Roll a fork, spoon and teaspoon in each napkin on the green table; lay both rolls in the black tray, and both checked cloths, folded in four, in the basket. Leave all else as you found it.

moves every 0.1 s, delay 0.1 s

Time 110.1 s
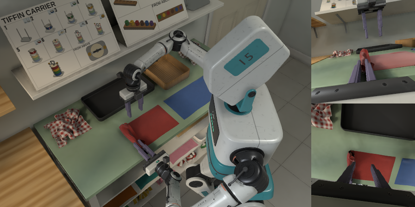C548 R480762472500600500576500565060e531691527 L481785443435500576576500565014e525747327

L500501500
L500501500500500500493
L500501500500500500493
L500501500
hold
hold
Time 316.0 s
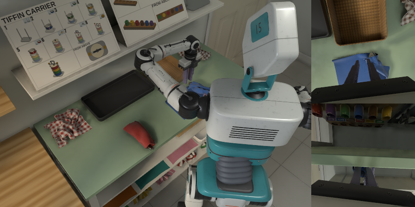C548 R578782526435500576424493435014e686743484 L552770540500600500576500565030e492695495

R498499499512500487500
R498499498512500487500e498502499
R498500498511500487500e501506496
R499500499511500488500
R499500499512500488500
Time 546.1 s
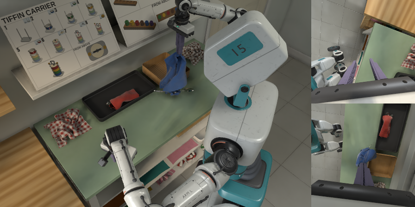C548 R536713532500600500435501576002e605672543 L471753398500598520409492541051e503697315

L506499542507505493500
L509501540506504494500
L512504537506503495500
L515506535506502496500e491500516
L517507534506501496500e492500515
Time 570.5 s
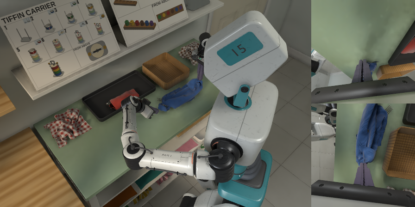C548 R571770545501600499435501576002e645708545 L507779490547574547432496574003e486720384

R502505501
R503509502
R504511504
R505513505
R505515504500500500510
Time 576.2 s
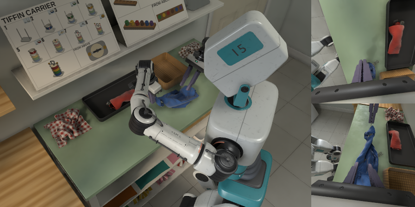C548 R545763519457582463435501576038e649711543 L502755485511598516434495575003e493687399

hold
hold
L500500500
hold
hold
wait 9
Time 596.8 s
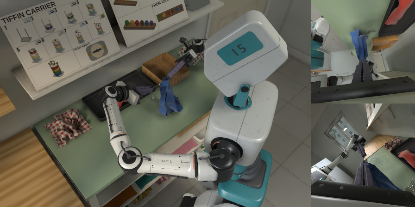C548 R521728503438515423458577548002e637705549 L500731483564547560432498574003e484712373

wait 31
R503502502
hold
R504503503
R505504503
R505504503
R505504502
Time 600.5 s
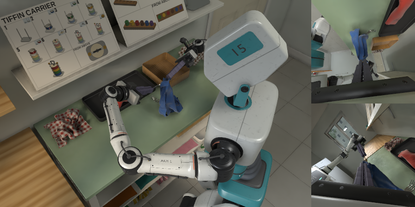C548 R522729503438514423458577548002e637705549 L500731483564547560433498574003e484712373

R505504502
R506505503
R505505503
R504504503
R502503501
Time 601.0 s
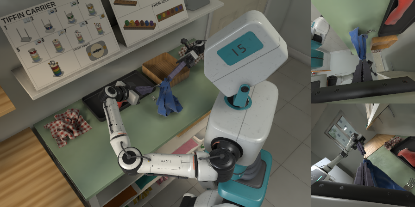C548 R523730503438515423458577548002e638706548 L499730483564546561432498573003e484712373

R502504501
R502504501
R502504502
R501504501
R501504501
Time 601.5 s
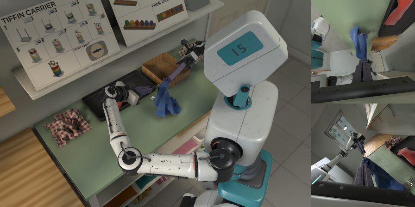C548 R523732503438515423458577548002e638706548 L499731483564547561432498573003e484712373

R502504501
R502504501
R502504501
hold
R501503501
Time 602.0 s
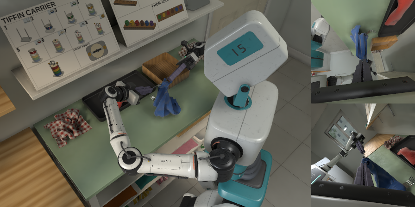C548 R524733503438515423458577548002e638706548 L499731483564547561432498573003e484712373

hold
hold
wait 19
R501503501
R501505500
R501506500
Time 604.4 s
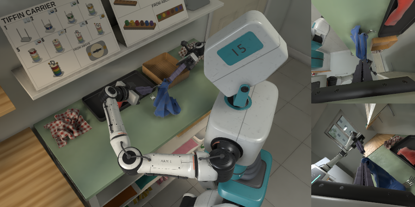C548 R523734503438515423458577548002e638706548 L499731483564548561432498573003e484712373

R501505500
R501505499
R500505499
R500505500
R500505500
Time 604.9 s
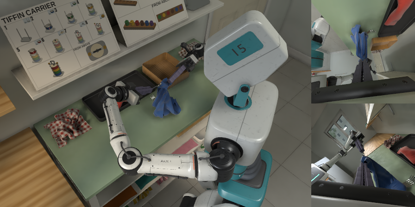C548 R523736502438515423458577548002e637706549 L499731483564547561432498573003e484712373

R500506500
R500506500
R500505500
R500505499
R500505499
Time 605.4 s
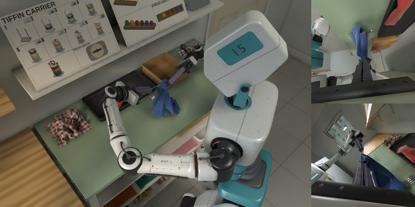C548 R523738501438515423458577548002e636706549 L499731483564547561432498573003e484712373

R500505499
R499505499
R499505498
R499506499
R499506499
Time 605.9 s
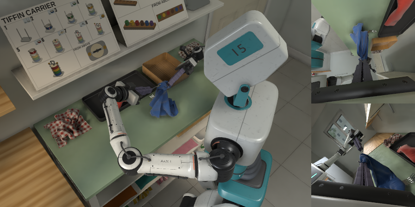C548 R522740500438515423458577548002e635706549 L499731483563548561432498573003e484712373

R499506499
R499506499
R499505499
R499505499
R499506498
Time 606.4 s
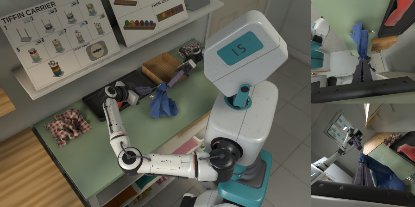C548 R521742499438515423458577548002e634706550 L499731483563548561432498573003e484712373

R499506498
R499505498
R499505499
hold
R500503500
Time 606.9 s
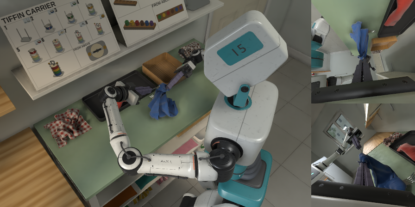C548 R521744498438515423458577548002e632706550 L499731483563548561431498573003e484712373

hold
hold
hold
hold
hold
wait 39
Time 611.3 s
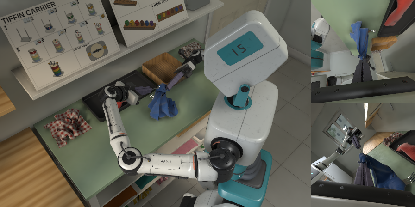C548 R521744498438515423458577548002e632706550 L499731483563547561431498573003e484712373

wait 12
R502501501
R503502503
R503502503
R503502503
R504502504
R504503504
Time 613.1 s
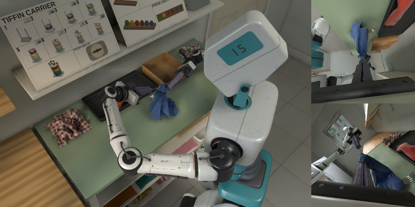C548 R522744499438515423458577548002e633706550 L499731483564547561432498573003e484712373

R504503504
R505503504
R505503504
R505503505
R505504505
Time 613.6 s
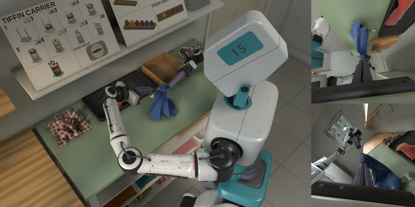C548 R523744501438514423458577548002e635707549 L500731483564547561432498573003e484712373

R505504505
R505504505
R505505505
R505505505
hold
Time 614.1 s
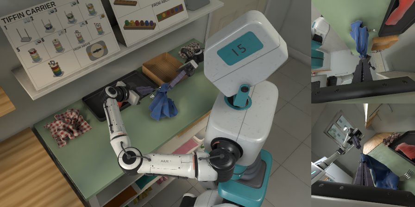C548 R524744502438514423458577548002e636707549 L500731483564547561432498573003e484712373

hold
hold
hold
hold
hold
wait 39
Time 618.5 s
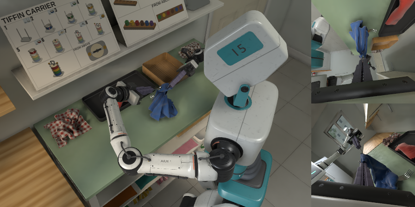C548 R524744502438514423458577548002e636707549 L500731483564547561432498573003e484712373

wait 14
R504505504
R505505504
R505506505
R506506505
R506506506
R506506506
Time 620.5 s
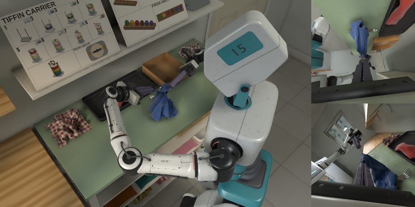C548 R525745503438513423458577547002e636707549 L500731483564547561432498573003e484712373

R506507506
hold
R506506505
hold
hold
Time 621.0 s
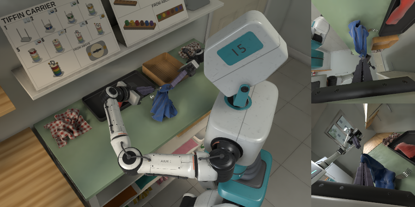C548 R526745503438513423458577547002e637707549 L501731483565546561432498573003e484713373

hold
hold
hold
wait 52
R505505504
R505505502
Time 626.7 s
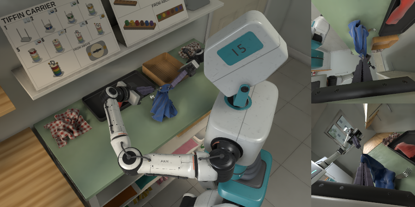C548 R526745503438513423458577547002e637707549 L501731483565546561432498573003e484713373

R505505501
R506505500
R507504499
R507504498
R506504498
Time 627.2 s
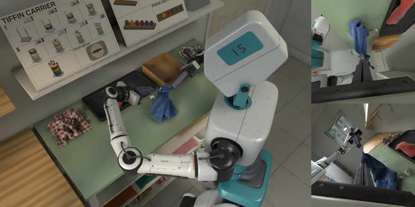C548 R527745501438514423458577548002e638708548 L501731483565546561432498574003e484713373

R506504498
R507504497
R506504497
R506504497
R505504496
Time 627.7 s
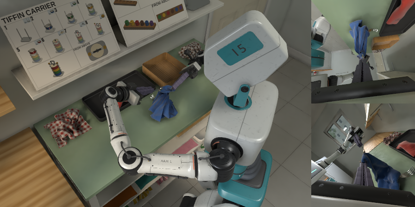C548 R528745499437514423458577548002e640708548 L501731483565546560433499574003e484713373

R505503496
R505503496
R505502495
R505502495
R505502495
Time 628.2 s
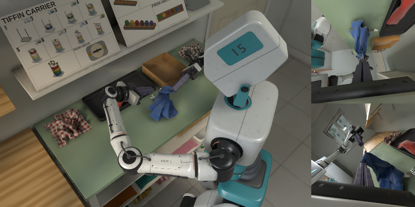C548 R528745496437514423458577548002e641708547 L501731483565547560433499574003e484712373

R505503495
R505503495
hold
R504502498
hold
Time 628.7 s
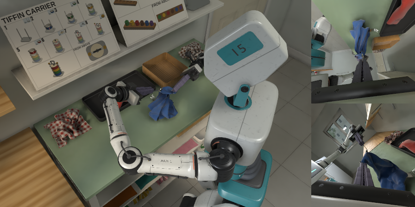C548 R529745495437514424459577549002e641708547 L501731482566547559433499575003e484712374

hold
hold
hold
hold
hold
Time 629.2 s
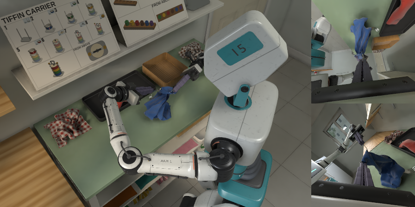C548 R529745494437515423459577549002e641708547 L500731482566547559433499574003e484712374

hold
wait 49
R504502499
R505503499
R506503500
R507503501
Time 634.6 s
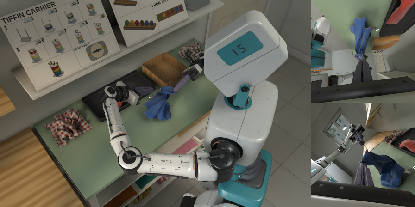C548 R529745495437515424459577549002e642708547 L500731482566547559433499574003e484712374

R508503501
R507503501
R506503502
R504503505
R503503505
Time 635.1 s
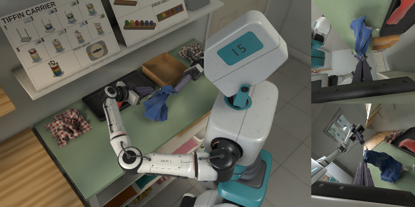C548 R531745496437515423459577549002e643709546 L500731482566546560433499574003e484712373

R502503505
R502504506
R503504506
R503503506
R502503506
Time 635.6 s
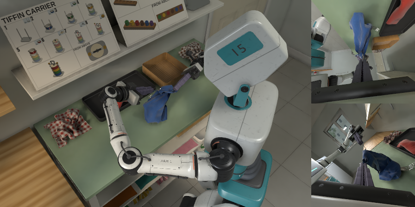C548 R530746498437514423458577548002e642709547 L500731483565546560433499574003e484712373

R501503506
R501504506
R500504507
R500503508
R500503507
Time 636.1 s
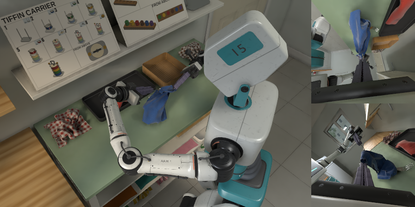C548 R529746501438514423458577548002e641708547 L500731483565546561432498574003e484712373

R499503507
R499503508
R499503508
R499504508
R499504508
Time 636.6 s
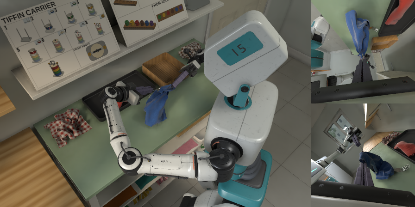C548 R528746504438514423458577548002e638708548 L500731483564546561432498573003e484712373

R498503508
R498503508
R497503508
R496502507
R496502507
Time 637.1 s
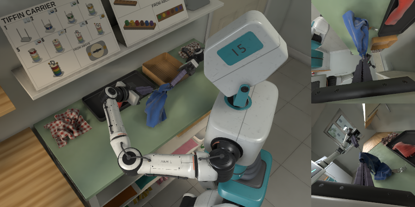C548 R526747507438514423458577548002e635707549 L500731483564546562431498573003e484712373

R496502507
R496502507
R496502507
R497502507
R498502506
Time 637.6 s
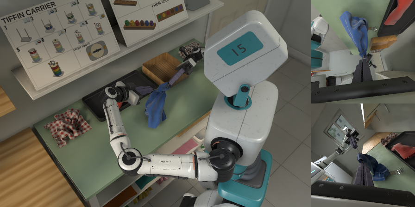C548 R523747509439514422458577547002e632707550 L499731483563546562431497572003e484712372

R499502505
hold
hold
hold
hold
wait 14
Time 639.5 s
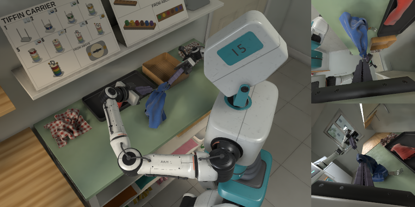C548 R522747509439514422458577547002e631707550 L499731483563546562431497572003e484712372

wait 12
R500501503 L499499497499501500500
R499499502 L499498498498501501500
R498497502502501499500 L500497498497501503500
R497494501 L501497498495501504500
R496491500 L503496499494501506500
R495490500 L503496501493501507500
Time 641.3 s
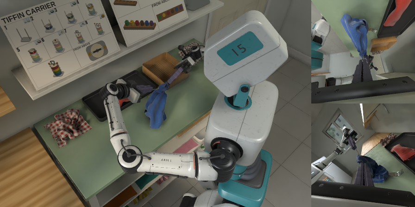C548 R521745509438516423459577549002e632707550 L499729483561552560431497572003e483710373

R494489500501500500500 L504496502493502507500
R494488500 L504496502493501508500e502477512
R494487500 L504496502493500508500
R495487499 L504495503493500508500
R494488499 L504496503493500508500
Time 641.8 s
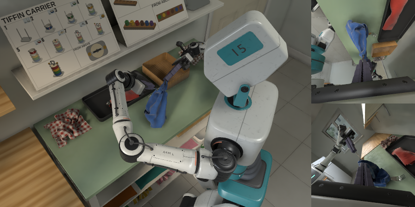C548 R518738509439517423459577549002e631706550 L501727485553568552432497574003e484699378

R494489499 L505496504493500508500
R493490498 L505496503493500508500
R492491497 L504496504493500508500
R491491496 L504497504493501508500
R491491496500501500500 L505497504493500508500
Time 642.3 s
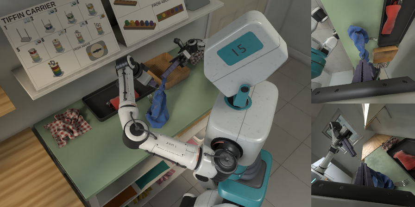C548 R514733507439517423459577549002e628704551 L504725487541581541433496574003e488689386

R491492496 L505497504493500508500
R491492496 L505498504493500508500
R490494495 L505498504493500508500
R490495495 L506498504493500508500e514483517
R490496494 L505498504493501508500e515485516
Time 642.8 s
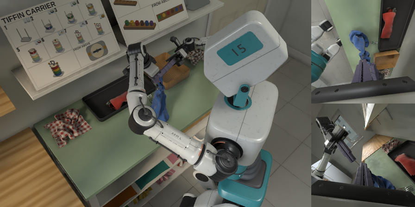C548 R509729505438517423459577550002e624703551 L507723489528591530434496575003e494681395

R490496494 L505498503494501507500e513489516
R490497495 L504500502495500505500e511491513
R492499494 L503499502496500504500
R495499496 L503499502497500503500
R497499498 L502500502498500502500
